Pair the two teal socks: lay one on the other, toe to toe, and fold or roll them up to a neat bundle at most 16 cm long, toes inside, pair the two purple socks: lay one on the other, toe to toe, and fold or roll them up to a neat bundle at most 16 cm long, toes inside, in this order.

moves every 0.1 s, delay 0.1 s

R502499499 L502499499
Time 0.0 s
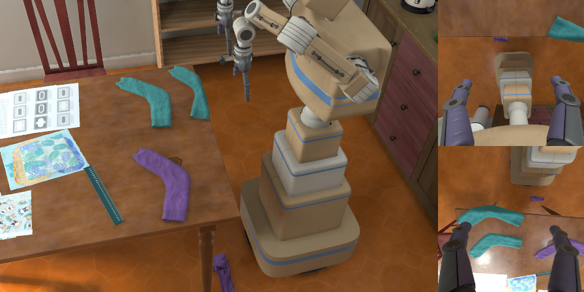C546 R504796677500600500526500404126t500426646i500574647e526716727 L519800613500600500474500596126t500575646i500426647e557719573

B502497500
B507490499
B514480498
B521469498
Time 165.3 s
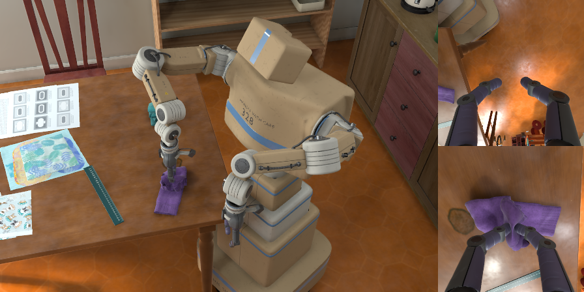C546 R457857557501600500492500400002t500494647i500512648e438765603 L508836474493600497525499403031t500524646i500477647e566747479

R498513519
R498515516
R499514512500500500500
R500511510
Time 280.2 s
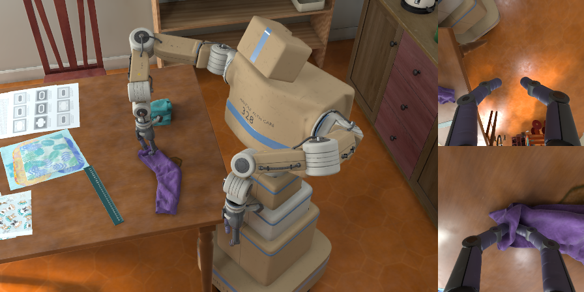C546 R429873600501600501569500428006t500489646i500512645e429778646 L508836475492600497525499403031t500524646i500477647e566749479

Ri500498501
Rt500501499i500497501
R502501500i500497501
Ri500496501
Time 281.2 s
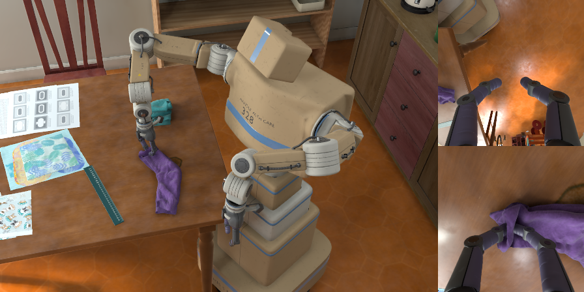C546 R430873599501600501569500428001t500491646i500509645e429778646 L508836475492600497525499403031t500524646i500477647e566749479

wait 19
R502492499500501500500
R504483495500503500500
R507473488500505500500
R511466482500508500500
R515464475500513500500e503473476
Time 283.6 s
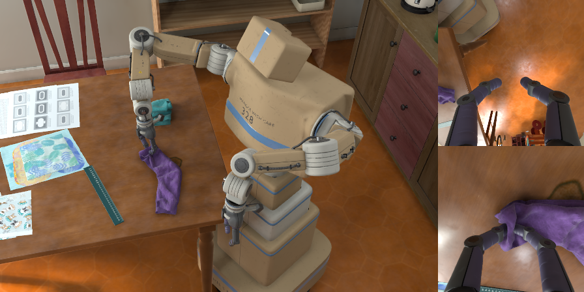C546 R432866596501600501565500424001t500491646i500509645e429773643 L508836475492600497525499403031t500524646i500477647e567749479

R517467470501517500500e505471466
R519472464501519501500e506475460
R521480461501520501500e508479457
R522490459502520502500e511485448
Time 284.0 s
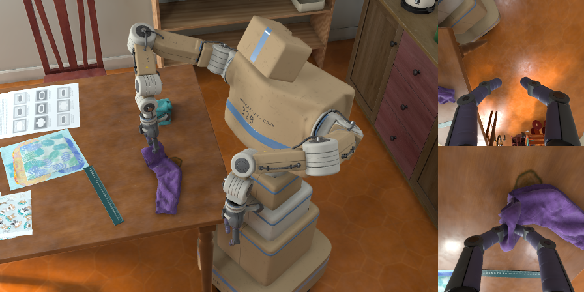C546 R438853583500600501546501411001t500491646i500509645e432763629 L508836475492600497525499403031t500524646i500477647e566749479

R522501460505519504500e514494440
R521512462506518505500e516506438
R520518464505517505500e519513441
R517524471505515505500
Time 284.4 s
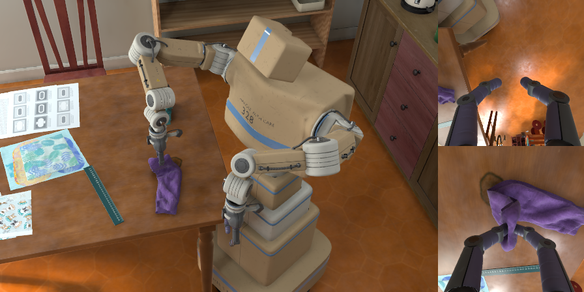C546 R447855567496599509520510403001t500491646i500509645e439763604 L508836475492600497525499403031t500524646i500477647e567749479

R512526481504511505500
R507523489503507504500
R504518494502505503500
R502510498501503502500
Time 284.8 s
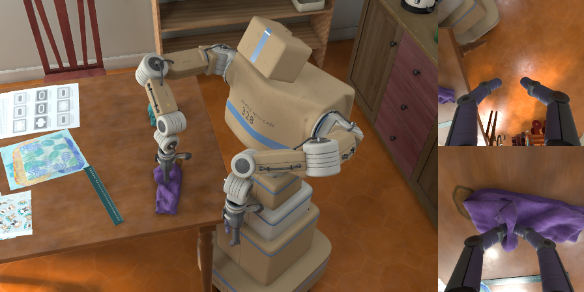C546 R451866559492598516505517402001t500491646i500509645e445770591 L508836475492600497525499403031t500524646i500477647e567749479

hold
hold
hold
hold
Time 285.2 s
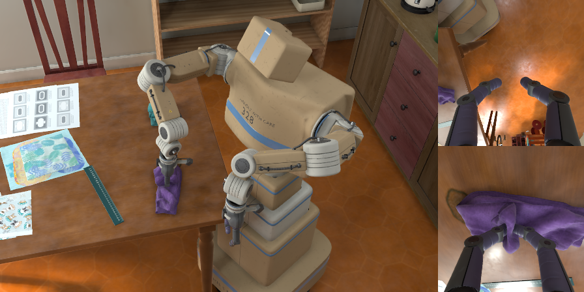C546 R451868558491598517503517402001t500491646i500509645e445771590 L508836475492600497525499403031t500524646i500477647e567749479

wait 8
Rt500529481i500462473
Rt500514491i500479487
Rt500490499i500506499
Rt500479500i500521501
Rt500477501i500525503
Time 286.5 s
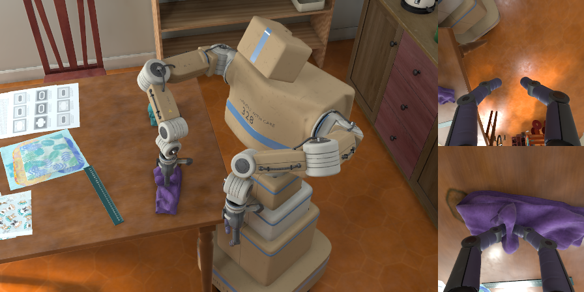C546 R451868558491598517503517402015t500482645i500514644e445771591 L508836475492600497525499403031t500524646i500477647e567749479

Rt500485501i500519502
Rt500496500i500507501
Ri500501500
Rt500502500i500496500
Rt500506499i500489498
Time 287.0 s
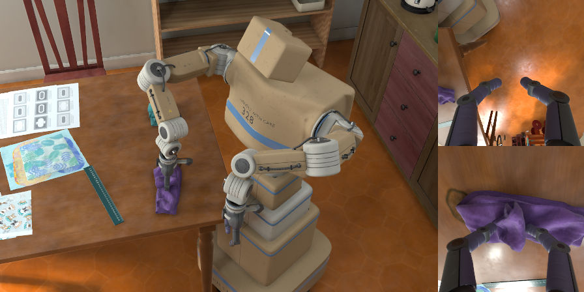C546 R451868558491598517503517402045t500469646i500531647e445771591 L508836475492600497525499403031t500524646i500477647e567749479

Rt500511498i500483496
Rt500508498i500489497
Rt500504500i500495500
Rt500495502i500510503
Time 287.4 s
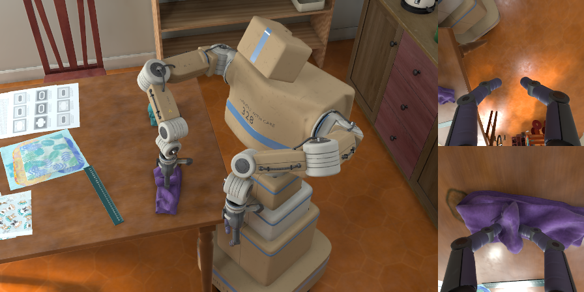C546 R451868558491598517503517402022t500478644i500517644e445771591 L508836475492600497525499403031t500524646i500477647e567749479

Rt500491502i500513503
hold
hold
Ri500503500
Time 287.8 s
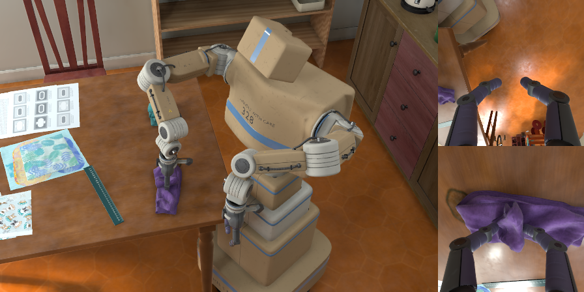C546 R451868558491598517503517402041t500470646i500528647e445771591 L508836475492600497525499403031t500524646i500477647e567749479

R500499499
R501499495499500499500
R501498490499500498500
R502498485498500498500
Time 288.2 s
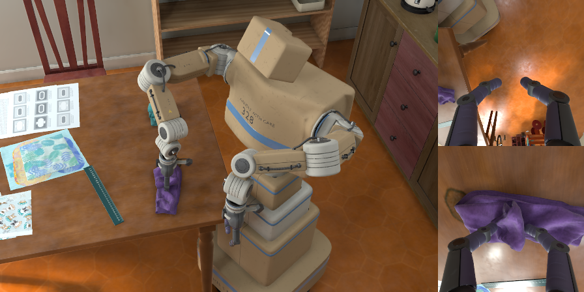C546 R451868557492598516503517401044t500469646i500530647e446772590 L508836475492600497525499403031t500524646i500477647e567749479

R501498483498500498500
R501498483498500498500
R502498483498500498500
R502498483498500498500
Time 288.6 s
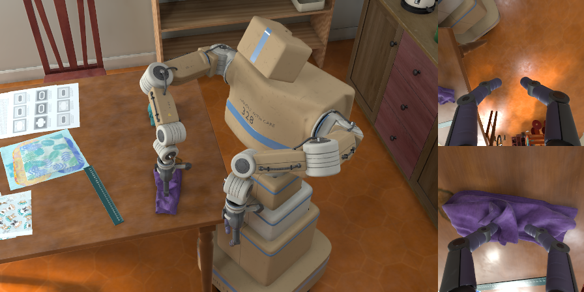C546 R452867549495599514504514401044t500469646i500530647e448773586 L508836475492600497525499403031t500524646i500477647e567749479

R501498484498500498500
R501498486498500498500
R501498489
R501498495499500499500
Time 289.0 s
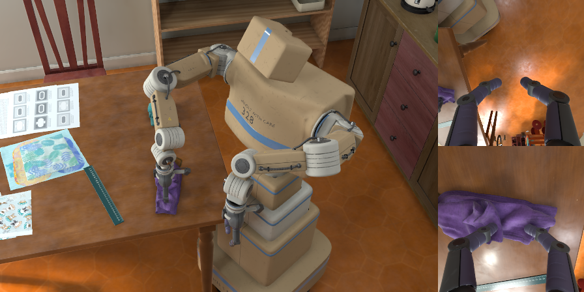C546 R452867542498599512504512401044t500469646i500530647e452774583 L508836475492600497525499403031t500524646i500477647e567749479

hold
hold
R500499501
hold
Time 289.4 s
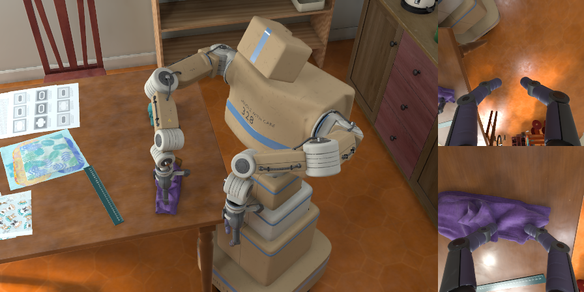C546 R452867541498599512504512401044t500469646i500530647e452774583 L508836475492600497525499403031t500524646i500477647e567749479

hold
hold
R501491502
R501482502
R500472504e503478504
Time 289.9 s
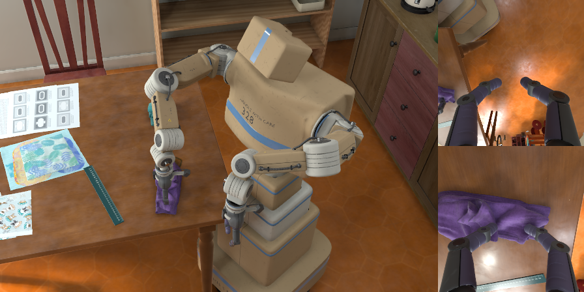C546 R452865541498599512504512401044t500469646i500530647e452772583 L508836475492600497525499403031t500524646i500477647e567749479

R500467509e502472508
R499470523499498500500e489473523
R497478538497497499500e476479539
R496490549496496498500
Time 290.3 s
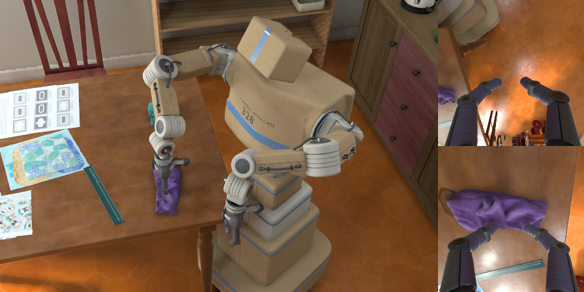C546 R452853547498599510506510401044t500469646i500530647e447760593 L508836475492600497525499403031t500524646i500477647e567749479

R495497555495495498500
R496499556495494498500
R496500553496495499500
R497500541497496499500
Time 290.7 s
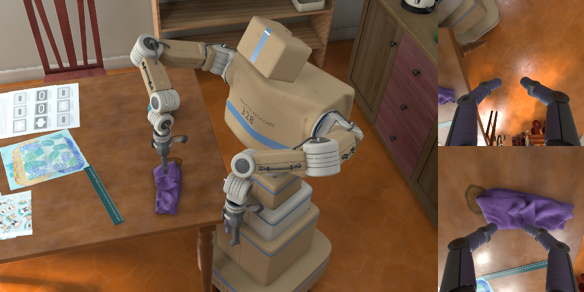C546 R450852569500600502513502401044t500469646i500530647e435760617 L508836475492600497525499403031t500524646i500477647e567749479

R499500526
R500499513500499499500
hold
hold
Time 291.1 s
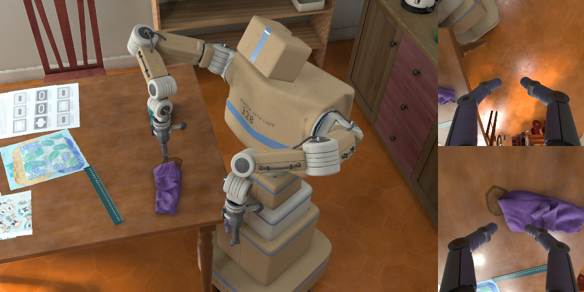C546 R449852578501600500516499401044t500469646i500530647e433760625 L508836475492600497525499403031t500524646i500477647e567749479

hold
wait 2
R501499500
hold
hold
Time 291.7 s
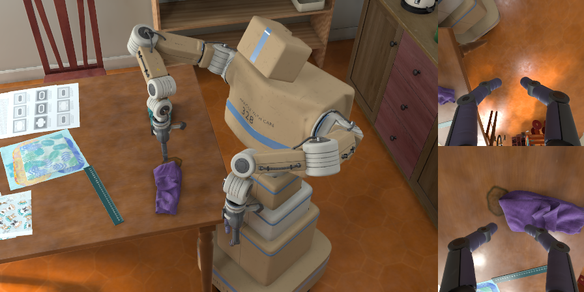C546 R449852578501600500516500401044t500469646i500530647e433760625 L508836475492600497525499403031t500524646i500477647e567749479

R500505499500499501500
R499514498500498501500e499506491
R498527497500496500500
R498535497500496500500
